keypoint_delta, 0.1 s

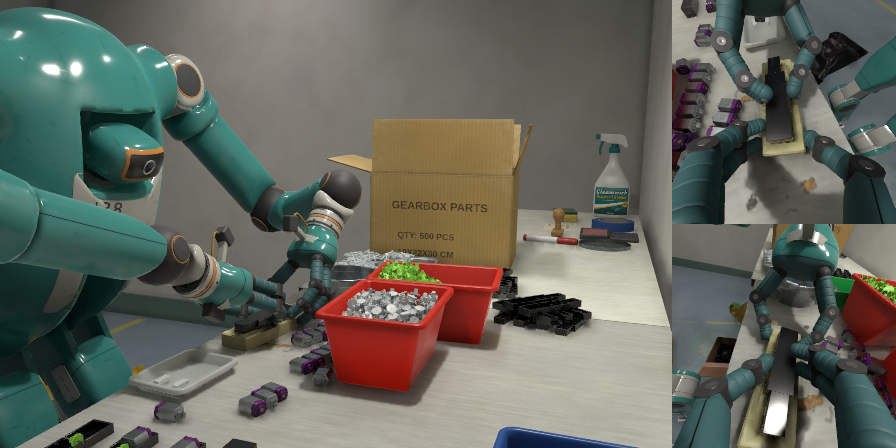R -105 277 940, 44 51 74, 90 -24 -38, 19, tips 0 -19 145, 12 14 146, -12 18 146. L -77 293 988, -36 74 -57, -76 12 64, 39, tips 0 29 145, 12 -27 146, -12 -29 146. Camera 316, 0 16 99, 100 0 0

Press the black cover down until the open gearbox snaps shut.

R500496500514496494486504506t500505499i500499500m500495499 L500500500511498491488502510t500491498i500508499m500509498
